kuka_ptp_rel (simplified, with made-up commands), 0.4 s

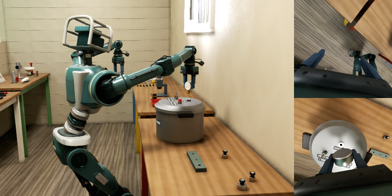R joints 109 16 -97 47 -75 102 -155, 597 -159 322, 0 0 -100, 12 -99 0, 55. L joints 151 69 -132 92 110 -106 18, 401 440 350, 0 0 -100, 0 -100 0, 110. Torso joints 331. Base. Camera -506 -1622 629, 47 86 -20, 87 -49 -1

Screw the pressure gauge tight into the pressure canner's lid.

R: PTP_REL {A1 -0.66, A2 -1.97, A3 -0.16, A4 -2.46, A5 -0.32, A6 -0.19, A7 -1.48}
R: GRIP(44.6)
